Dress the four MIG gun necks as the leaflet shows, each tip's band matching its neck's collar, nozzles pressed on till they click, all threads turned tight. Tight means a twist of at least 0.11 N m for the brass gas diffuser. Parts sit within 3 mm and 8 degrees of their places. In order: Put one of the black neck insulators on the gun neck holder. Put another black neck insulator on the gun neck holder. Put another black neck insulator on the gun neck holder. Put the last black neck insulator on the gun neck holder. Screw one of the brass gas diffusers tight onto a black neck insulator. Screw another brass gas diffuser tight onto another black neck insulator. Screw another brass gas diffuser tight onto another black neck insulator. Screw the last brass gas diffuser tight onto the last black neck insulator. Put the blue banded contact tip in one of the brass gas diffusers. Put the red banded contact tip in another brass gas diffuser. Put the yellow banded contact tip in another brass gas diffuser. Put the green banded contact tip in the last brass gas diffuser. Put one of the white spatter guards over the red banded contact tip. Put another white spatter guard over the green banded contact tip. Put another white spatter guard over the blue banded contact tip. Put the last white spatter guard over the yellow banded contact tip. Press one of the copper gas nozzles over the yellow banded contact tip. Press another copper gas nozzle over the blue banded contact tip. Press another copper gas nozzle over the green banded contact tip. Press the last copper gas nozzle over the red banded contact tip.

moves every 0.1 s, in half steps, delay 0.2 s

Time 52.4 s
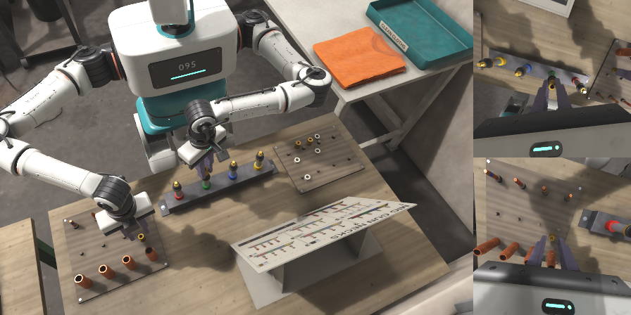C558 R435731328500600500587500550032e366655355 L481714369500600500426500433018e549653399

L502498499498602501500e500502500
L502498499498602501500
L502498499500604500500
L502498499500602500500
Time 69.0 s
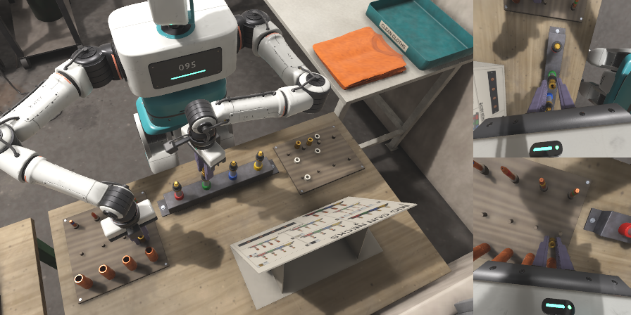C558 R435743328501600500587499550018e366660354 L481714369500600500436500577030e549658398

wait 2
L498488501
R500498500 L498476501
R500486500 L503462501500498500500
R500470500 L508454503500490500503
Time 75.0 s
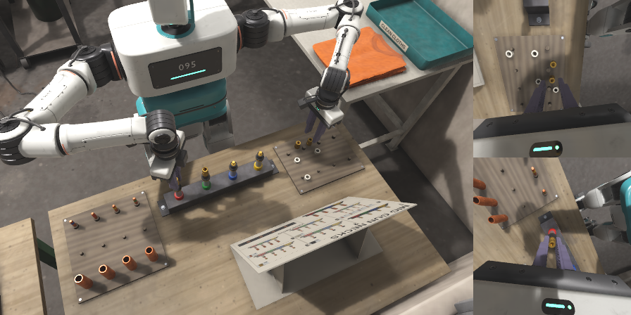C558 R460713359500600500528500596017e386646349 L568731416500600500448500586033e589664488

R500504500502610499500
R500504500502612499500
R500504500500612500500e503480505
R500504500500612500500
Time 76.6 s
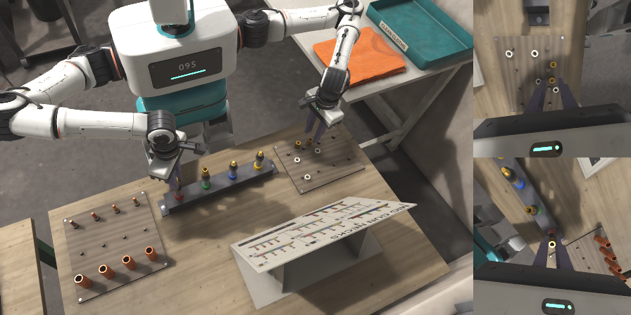C558 R460714359500600500462500408017e387631354 L568731416500600500449500586033e589664488

R500504500500612500500
R500502500500612500500
R500502500500612500500e509472516
R500502500500612500500
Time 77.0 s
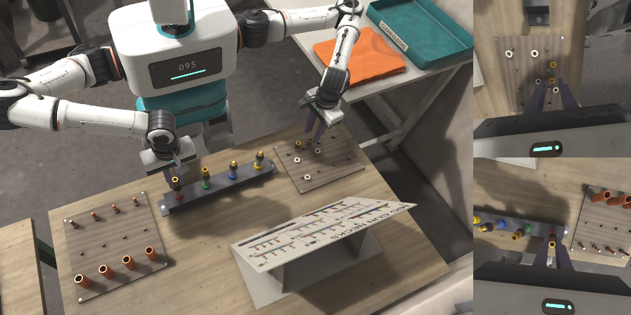C558 R460714359500600500406500466017e388626357 L568731416500600500448500586033e589664488

R500502500500610500500
R500502500500608500500e514468520
R500502500500602500500
R500502500500588500510
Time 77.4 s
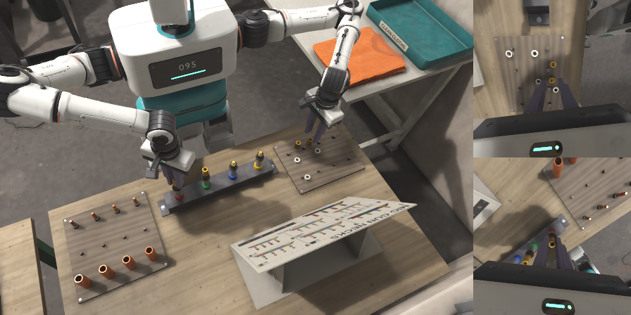C558 R460714359500600500412500547017e390620360 L568731416500600500448500586033e589664488

R500502500500552500500
hold
R500502500500502500500
hold
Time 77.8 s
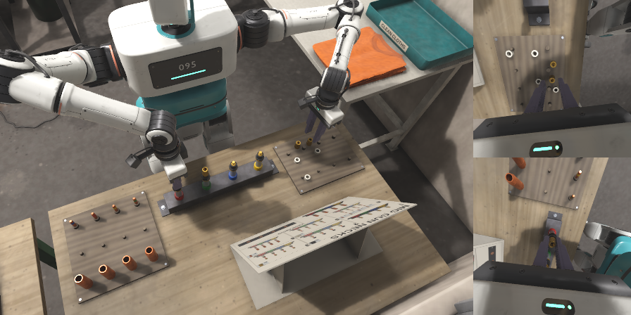C558 R460714359500600500455500589017e392615363 L568731416500600500448500586033e589664488

hold
hold
hold
hold
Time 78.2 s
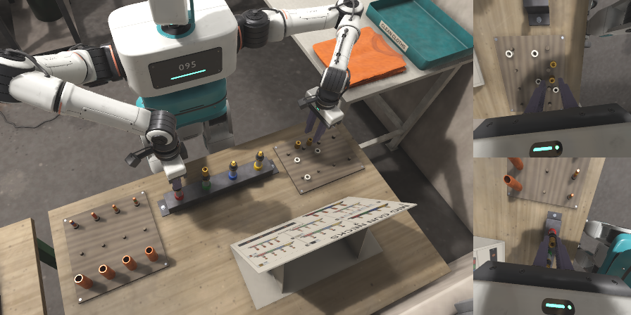C558 R460714359500600500457500590017e392614364 L568731416500600500449500586033e589664488

hold
R500500500500494500500
R500500500500464500500
R500500500500432500500
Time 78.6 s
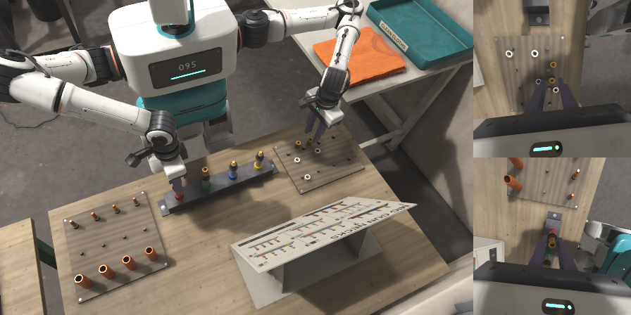C558 R460714359500600500456500590027e392615363 L568731416500600500449500586033e589664488

R500500500500412500500
R500500500500402500500
R500500500500400500500e489524485
R502500499499398498500
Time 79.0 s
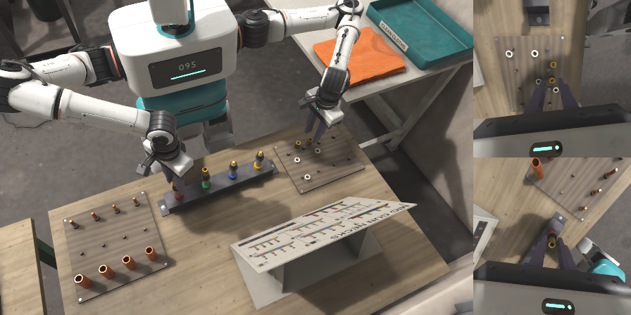C558 R460714360500600500417500555027e390618361 L568731416500600500449500586033e589664488

R500500500500398500500
R500500500500398500500
R500500500500398500500e495520489
R500500500500398500500
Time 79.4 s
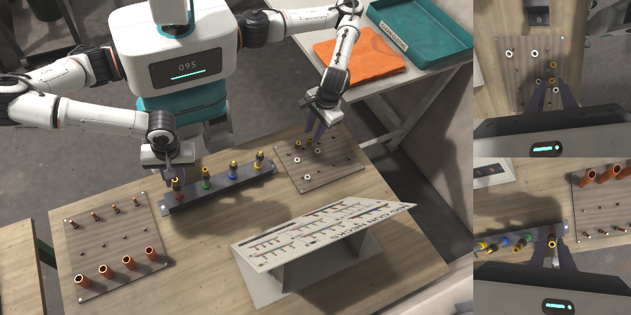C558 R460714360500600500402500482027e388624357 L568731416500600500448500586033e589664488

R500500500500398500500
R500500500500398500500
R500500500500398500500e497518493
R500502500500398500500
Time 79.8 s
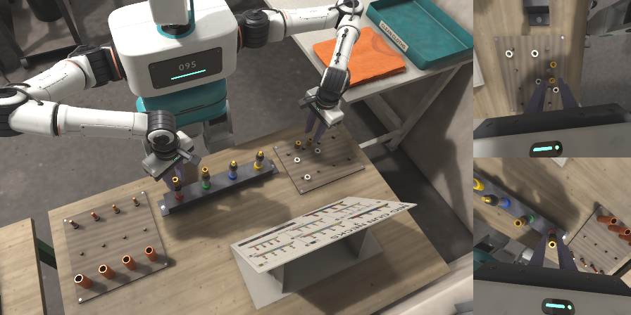C558 R460714360500600500442500418027e387629355 L568731416500600500448500586033e589664488

R500500500500398500500
R500500500500398500500e497516493
R500500500500398500500
R501500502500396500500
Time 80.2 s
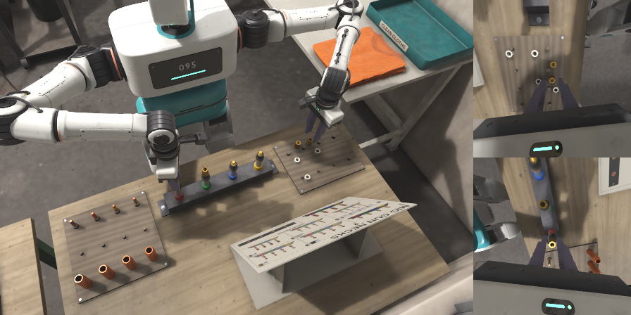C558 R460714359500600500516500401027e386634353 L568731416500600500448500586033e589664488

R500502500500396500500e499516494
R499500498500398500500
R500500500500398500500
R500500500500400500500
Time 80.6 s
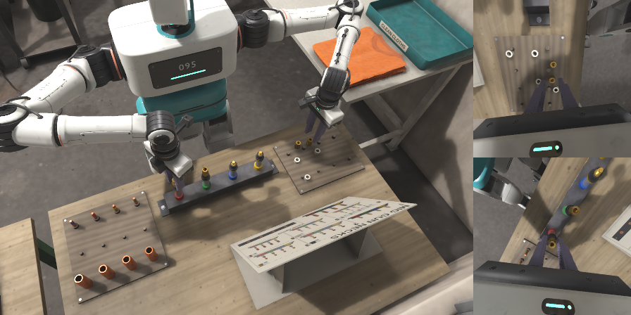C558 R460714359500600500581500441027e386638351 L568731416500600500448500586033e589664488

R500500500498406501500e503510497
R500500500498420501500
R501500502501452502500
hold
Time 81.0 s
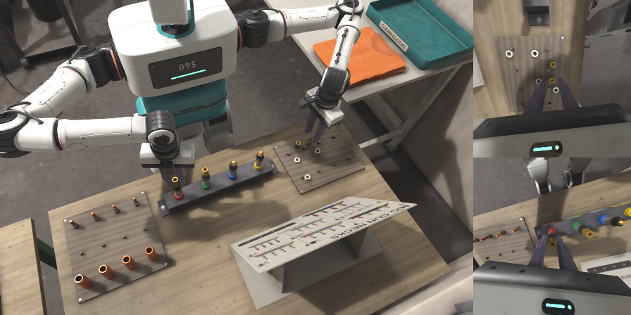C558 R460714359500600500600500509027e385641350 L568731416500600500449500586033e589664488

R500500500500498500500
R500500500500500500473
hold
hold
hold
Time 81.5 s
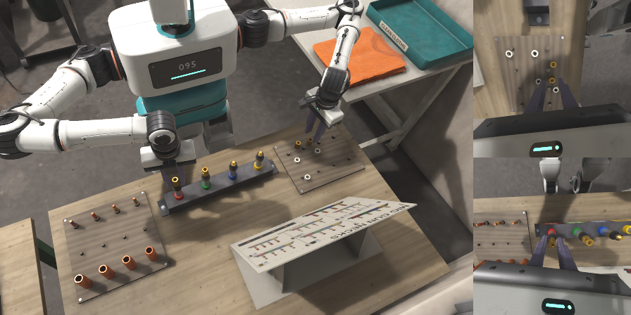C558 R460714360500600500597500523027e386642350 L568731416500600500449500586033e589664488

hold
hold
R500500500499506498500
R500500500499534498500
R500500500500566500500
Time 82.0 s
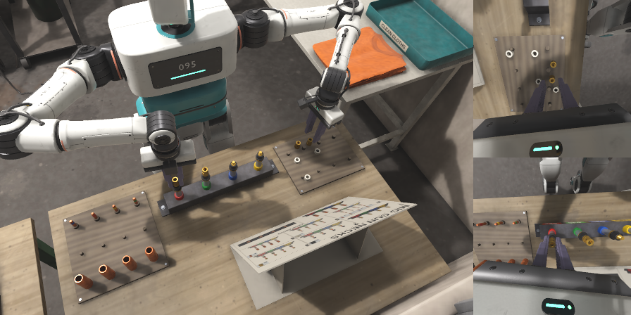C558 R460714360500600500597500523018e386642350 L568731416500600500449500586033e589664488

R500500500500588500500e503484505
R500500500500598500500
R500500500500602500500e501480506
R500500500500602500500
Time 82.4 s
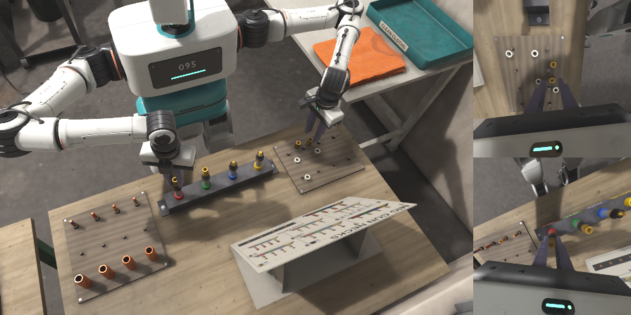C558 R460714360500600500598500480018e386640350 L568731416500600500448500586033e589664488

R500500500500602500500
R500500500500602500500e499482507
R500500500500602500500
R500500500500602500500
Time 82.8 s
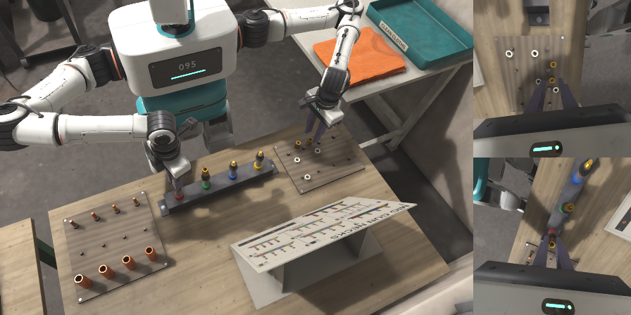C558 R460714360500600500556500417018e386637352 L568731416500600500448500586033e589664488

R500500500500604500500e502478510
R500500500500604500500
R500500500500602500500
R500500500500602500500
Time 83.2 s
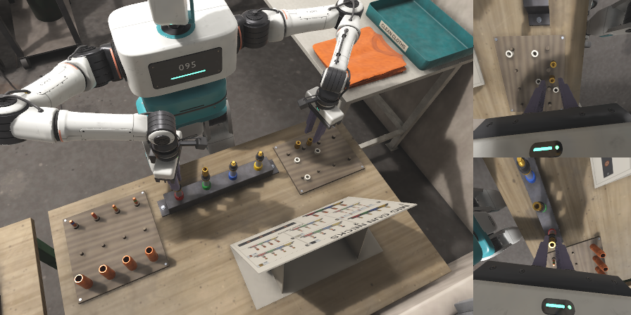C558 R460714359500600500482500402018e387632353 L568731416500600500449500586033e589664488

R500500500500602500500e503474512
R501500502500602500500
R501500502500602500500
R501500502500602500500
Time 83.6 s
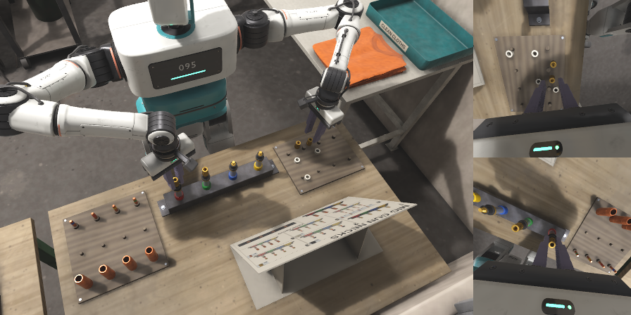C558 R460714359500600500419500442018e387628355 L568731416500600500449500586033e589664488

R501500502500602500500e508470516
R501500502500602500500
R501498502500602500500
R501498502500602500500
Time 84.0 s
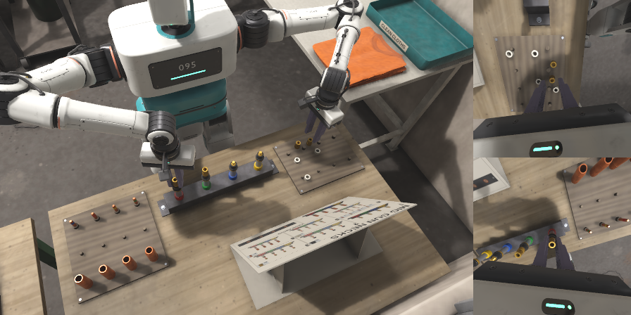C558 R460714359500600500401500515018e389623358 L568731416500600500449500586033e589664488

R501498502500594500500
R501498502500580500500
R501498502500548500500
hold
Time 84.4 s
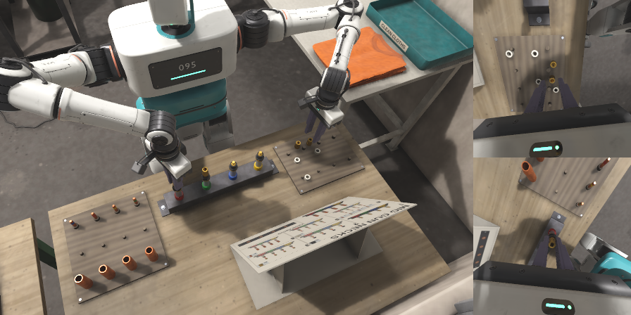C558 R460714359500600500438500578018e391617362 L568731416500600500448500586033e589664488

R501498502500502500500
L500500500
R501498502500500500510
hold
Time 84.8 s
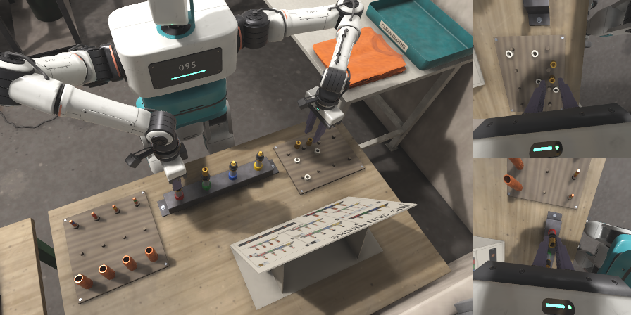C558 R460714359500600500456500590018e392615363 L568731416500600500449500586033e589664488

hold
hold
R499500498500492500500
R499500498500464500500
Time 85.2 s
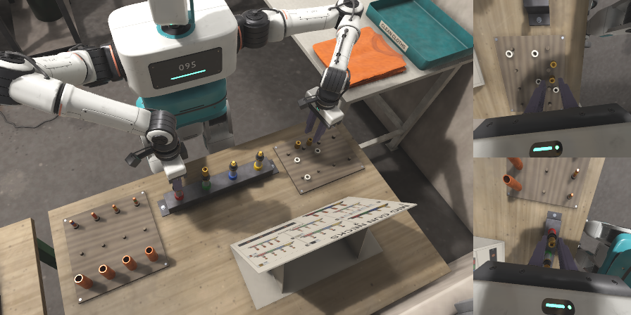C558 R460714360500600500457500590028e392615363 L568731416500600500448500586033e589664488

R500500500500434500500
R500500500500412500500e491520486
R500502500500402500500
R500500500500398500500
